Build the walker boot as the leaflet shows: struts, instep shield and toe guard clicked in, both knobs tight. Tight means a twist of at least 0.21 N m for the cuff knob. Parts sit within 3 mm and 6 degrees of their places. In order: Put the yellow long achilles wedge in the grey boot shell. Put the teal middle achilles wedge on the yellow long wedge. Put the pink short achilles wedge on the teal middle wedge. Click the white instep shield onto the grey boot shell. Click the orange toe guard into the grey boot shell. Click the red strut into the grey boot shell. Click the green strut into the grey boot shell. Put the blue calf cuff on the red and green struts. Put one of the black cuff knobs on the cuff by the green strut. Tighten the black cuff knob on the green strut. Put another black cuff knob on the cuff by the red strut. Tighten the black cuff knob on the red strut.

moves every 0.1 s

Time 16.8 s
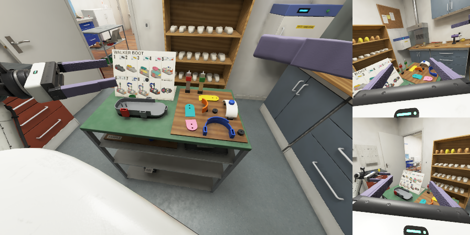C545 R541508301445507584583519553128e602575238 L448535339584507553553506415128e398593262 E527545

hold
R500497500 L500497500
R500491500e500491500 L500491500e500491500
R500485500e499485499 L500485500e501484499
R500484499e499485498 L500484500e502483498
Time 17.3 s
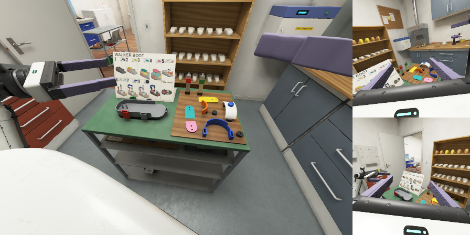C545 R541508301445507584583518553128e602575238 L448535339584507553553506415128e398594263 E527545

R500490500e500490499 L500490500e501489499
hold
hold
hold
hold
hold
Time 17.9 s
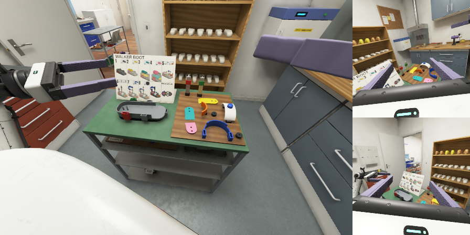C545 R541508301445507584583519553128e602575238 L448535339584507553553506415128e398593262 E527545

B500500503
B500500507
B500500513
B500500519
B500500525
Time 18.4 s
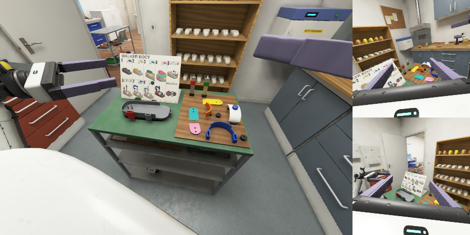C545 R541508301445507584583519553128e602575237 L448535339584507553553506415128e398593263 E527545

R499500500 L499500500 B500500531
B500500536
B500500541
B500500546
B500500551
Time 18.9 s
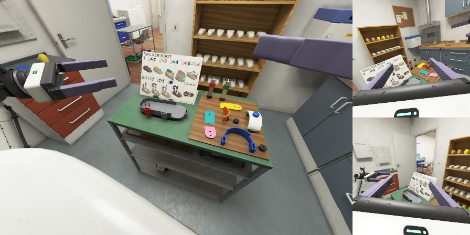C545 R540508301445507584583519553128e602575236 L448535339584507553553506415128e399593264 E527545

B500500556
B500500560
L499500500 B500500564
B500500567
R499500500 B500500571
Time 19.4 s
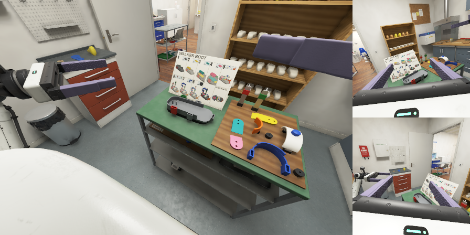C545 R540508301445507584583519553128e601575238 L447535339584507553553506415128e398593262 E527545

B500500574
L500500499 B500500577
B500500579
B500500581
B500500583
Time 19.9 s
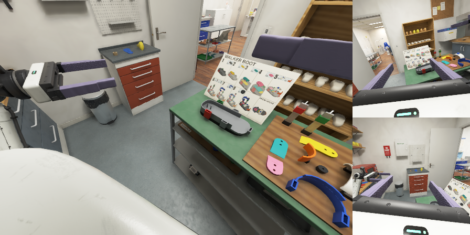C545 R540508301445507583583519553128e602575234 L447535339584507553553506415128e399593265 E527545

B500500584
B500500585
B500500585
B500500585
B500500585
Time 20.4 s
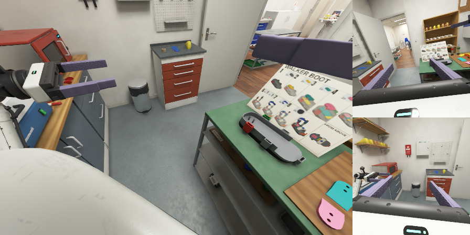C545 R540508301445507583583519553128e602575234 L447535339584507553553506415128e400593265 E527545

B500500585
B500500584
B500500582
B500500579
B500500577
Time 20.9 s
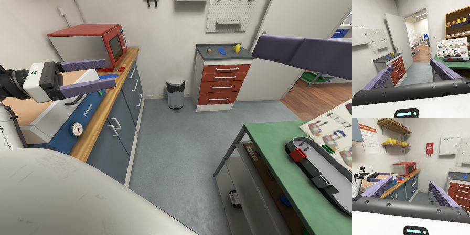C545 R540508301445507583583519553128e602575235 L447535339584507553553506415128e399593265 E527545

B500500575
B500500572
B500500568
B500500564
B500500560
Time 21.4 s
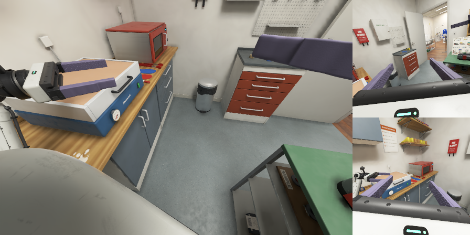C545 R540508301445507584583519553128e601575238 L447535339584507553553506415128e398593262 E527545

B500500556
B500500552
R501500500 L501500501 B500500548
B500500542
B500500537
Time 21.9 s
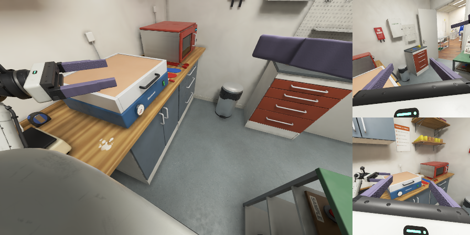C545 R540508301445507584583518553128e602575236 L447535339584507553553506415128e399593264 E527545

B500500531
B500500526
L501500500 B500500520
B500500515
R501500499 L501500500 B500500509
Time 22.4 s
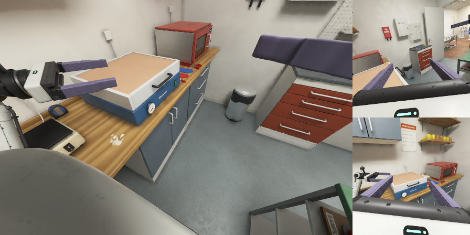C545 R540508301445507584583519553128e602575237 L448535339584507553553506415128e398593263 E527545

hold
B502500495
B505500487
B508500478
L501500501 B512500470
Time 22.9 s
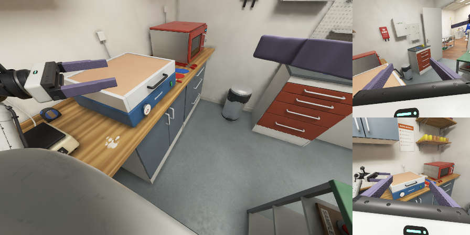C545 R541509301446507584583518553128e601575238 L448535339584507553553506415128e397593261 E527545

R501500500 B515499462
L501500501 B518499454
B520499447
L501500500 B523499441
B525499435
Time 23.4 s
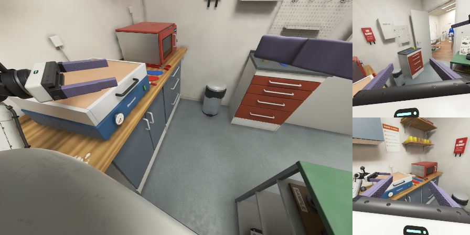C545 R541508300446507584583518553128e601575239 L448535339584507553553506415128e396593259 E527545

R501500500 B527498430
L501500500 B528498426
B530498423
B531498420
B531497419
